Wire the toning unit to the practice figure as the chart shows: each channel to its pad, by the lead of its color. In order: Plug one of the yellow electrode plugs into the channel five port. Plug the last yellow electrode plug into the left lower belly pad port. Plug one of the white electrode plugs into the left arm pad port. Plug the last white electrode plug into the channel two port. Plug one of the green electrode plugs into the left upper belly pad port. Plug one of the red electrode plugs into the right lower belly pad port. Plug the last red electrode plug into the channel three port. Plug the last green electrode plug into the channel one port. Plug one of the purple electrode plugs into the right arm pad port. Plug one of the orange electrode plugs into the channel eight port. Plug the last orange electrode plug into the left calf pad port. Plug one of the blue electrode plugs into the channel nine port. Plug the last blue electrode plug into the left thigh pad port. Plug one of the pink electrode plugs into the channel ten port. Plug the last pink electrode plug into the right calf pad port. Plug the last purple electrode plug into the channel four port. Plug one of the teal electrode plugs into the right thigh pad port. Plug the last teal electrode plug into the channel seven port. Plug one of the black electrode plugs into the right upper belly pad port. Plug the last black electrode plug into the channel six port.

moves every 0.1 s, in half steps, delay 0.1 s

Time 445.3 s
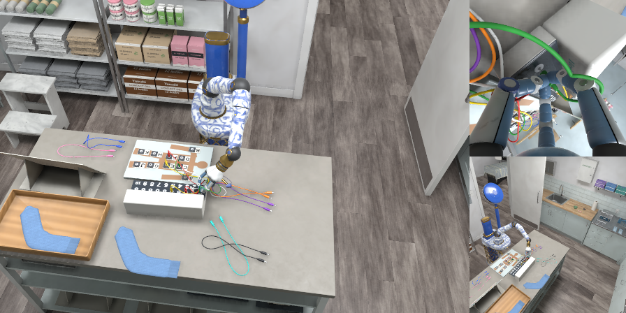C550 R467928554439571465440430463000t500495642i509501645m490501644e511841644

R502514500
R500516500
R500514500t500519486
R500514500
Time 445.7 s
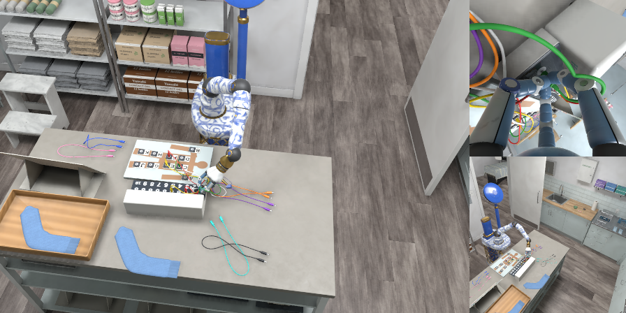C550 R467930554439571465440429463000t500497641i509503645m490501645e512842644

R502516500i467483470m534485471
R502518500
R502518500m534485470
R502518500
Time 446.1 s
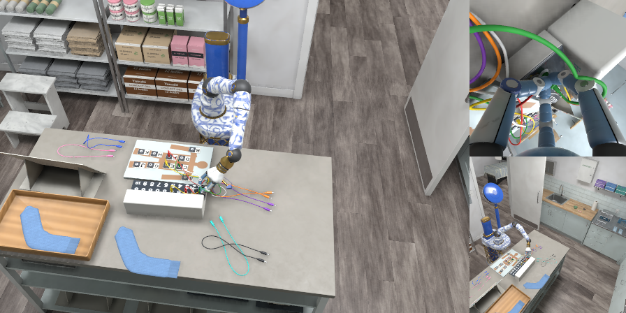C550 R467932554438571465440429463000t500498640i508504645m489501645e513843643

hold
hold
R500502498500500500500
Rt500516488
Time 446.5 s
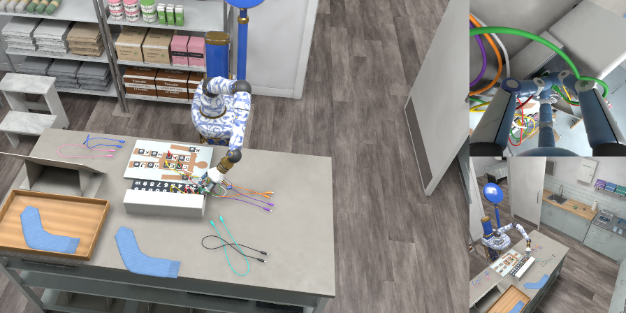C550 R467932554438570465440429463000t500498641i508504645m489501645e513844644

hold
hold
R500500500500500500500
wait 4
Rt500514489i469483473m532486473
Rt500504497i482490487m520493487
Rt500492504i498500499m504502499
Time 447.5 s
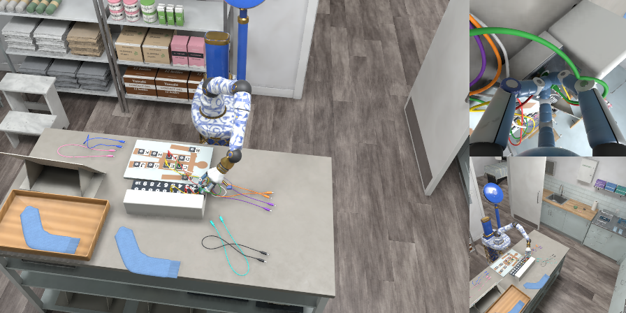C550 R467932554438570465440429463000t500497641i508503645m489500645e513843644

Rt500488506i505504502m497505502
R500504500t500489505i506506502m496507502
R498506500502500498500i506506502m496507502
R500504500t500493502m497507501
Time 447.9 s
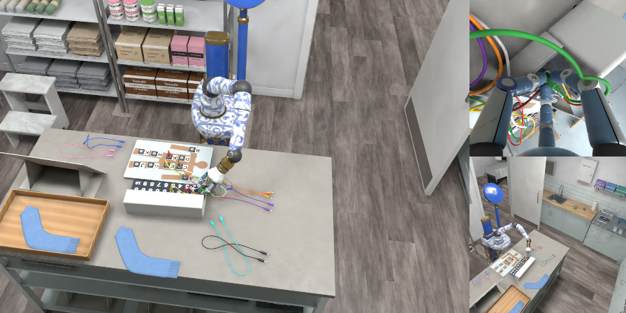C550 R468932554438571465440429463011t500490645i514508646m486506647e513843643

R500496502t500491502i501501500m498506500
R504488504t500488503i502500500m498503500
R510480505t500488503m499500500
R517470509t500490502i502501500m498499500
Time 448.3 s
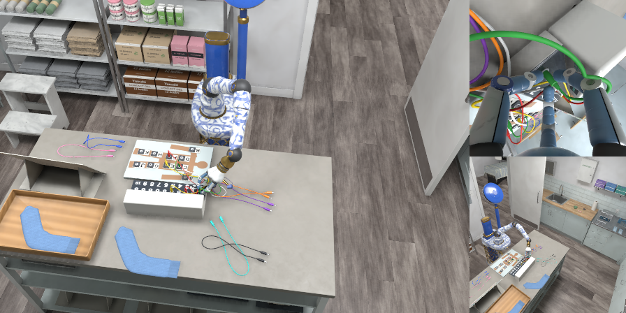C550 R469930555439571466440430462023t500479647i516509647m484511647e513842645

R525460514t500497500
R536448521t500503499m499500500
R546436526
R554436524498498494500
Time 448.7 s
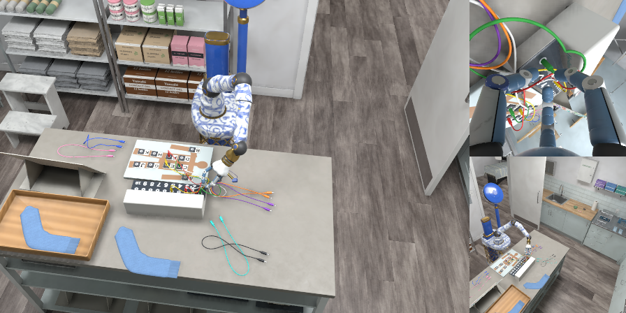C550 R475920559439571465440430462025t500478647i517510647m482510647e513837650

R561444513495496484500
R567460506495500466500t500501500
R575480506497504444500
R579494503500510432500
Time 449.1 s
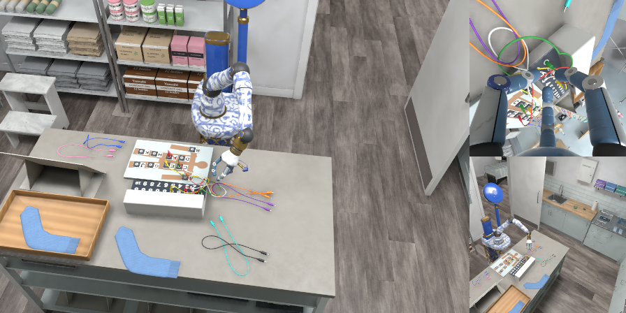C550 R492910562459583462424446465024t500480647i517510647m482510647e507825659

R577502504502514428500
R574510502504516427500
R572512502508518427500
R572516502510522427500
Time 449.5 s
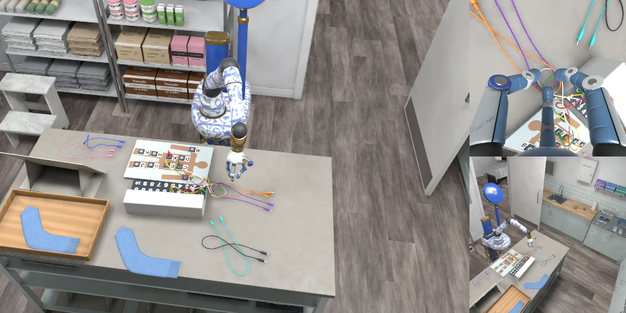C550 R511912563503594467403494475024t500480647i517510647m482510647e495822657

R573524504512526429500
R573530504516528430500
R573536504520530432500
R572546502523532438500
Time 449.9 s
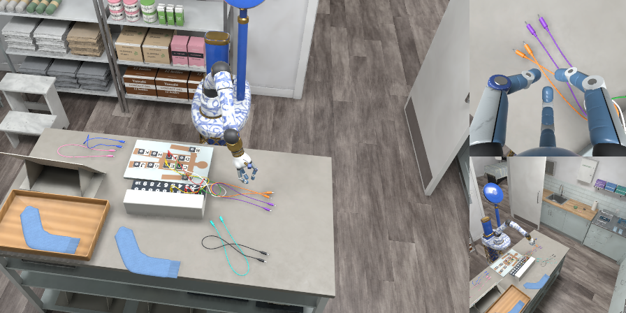C550 R529918564543586473410544498024t500480647i517510647m482510647e485824650

R570556502525532442500
R562558503524528454500
R547552504517520468500
R528538504511510483500
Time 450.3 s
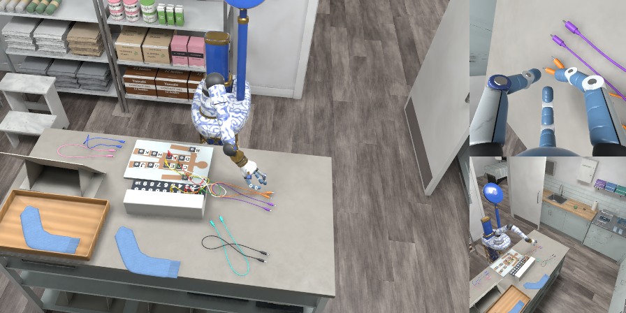C550 R543930565565572475432569523024t500480647i517510647m482510647e480833639

R510518501
hold
hold
R517510462503498508500
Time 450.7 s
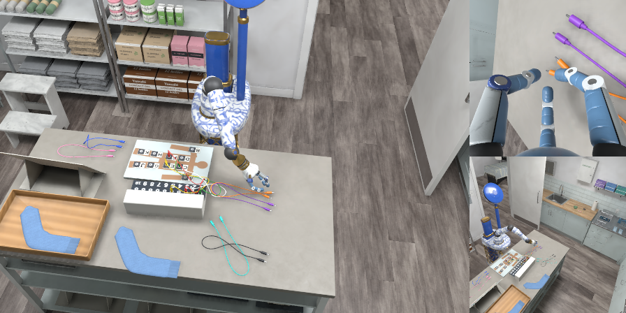C550 R545932565566571476434571525024t500480647i517510647m482510647e479835637

R536520425505496518500
R542532422506496522500
R533536439505498518500
R519538464503500510500
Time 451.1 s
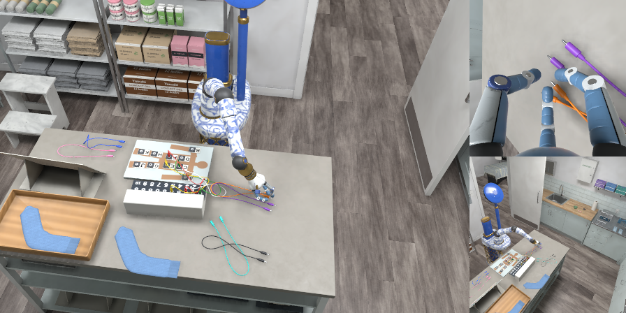C550 R552938550557580481424560527024t500480647i517510647m482510647e495850630

R509538485498500504500
R502530496
R500520500
R500512500
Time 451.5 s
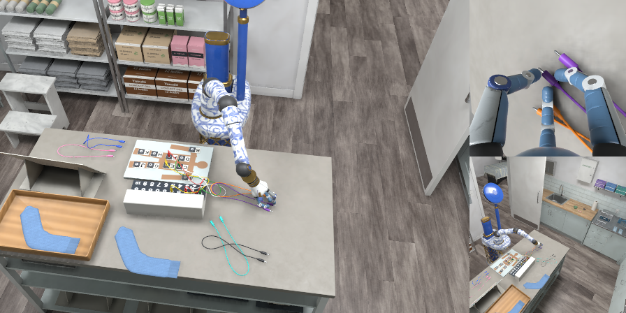C550 R553944548555581481423559526022t500480647i517509646m483509646e496855628

hold
hold
R502504500i501503501m499503501
Ri502503501m498503501
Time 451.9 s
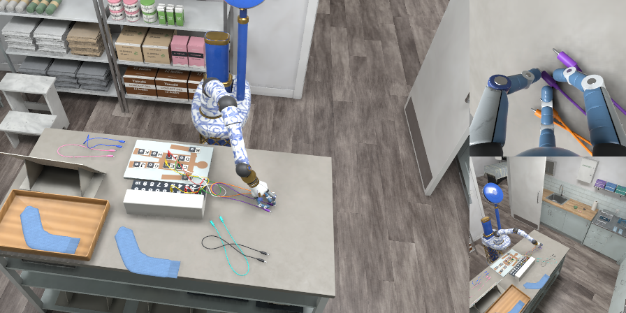C550 R553945548555581481423559526021t500480647i516508646m484508646e496855628

Ri502504501
Rm498504501
Ri502504502
Rm498504502
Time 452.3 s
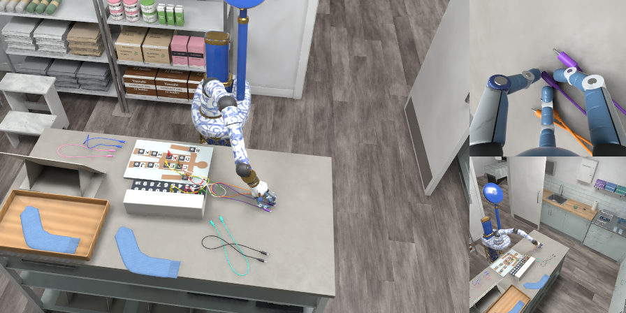C550 R553945548555581481423559526022t500480647i516509646m484509646e496855628

Ri503504502m497504502
Rt500503500i500502502m500502502
R500510500t500505500i497499501m503499501
R500514500t500505500
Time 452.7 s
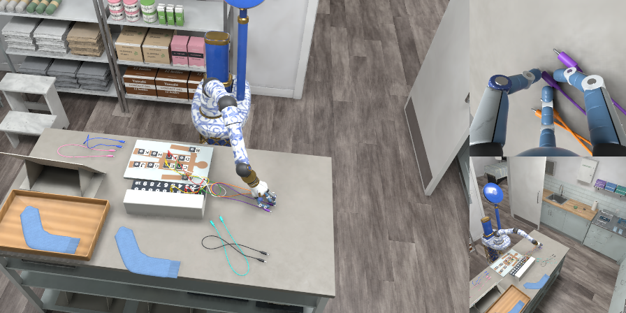C550 R553945548555581481423559526018t500483647i515507646m484507646e496855628

R502514500t500505500i496499500m504499500
R502512500t500505500i496501501m504501501
R502512500t500501500i500503501m500503501
Rt500505497i495500498m506500498
R502514500m506500497
